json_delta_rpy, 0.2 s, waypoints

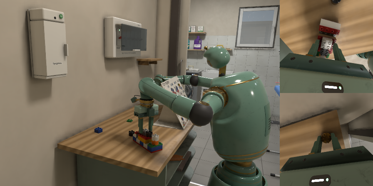R 758 -162 846, 40 5 -92, 8 -100 -1, 30. L 371 496 895, 0 1 -100, -39 -92 -1, 45. Base. Camera -151 1340 1276, 54 -82 -20, -83 -56 2

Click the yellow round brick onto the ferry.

{"right": {"position": {"x": -4.0, "y": 0.0, "z": 24.3}, "rotation": {"roll": 0.2, "pitch": -0.4, "yaw": 3.5}, "grip": 0.19}, "left": {"position": {"x": 3.4, "y": -6.2, "z": 23.4}, "rotation": {"roll": 0.0, "pitch": -0.1, "yaw": 0.0}}}
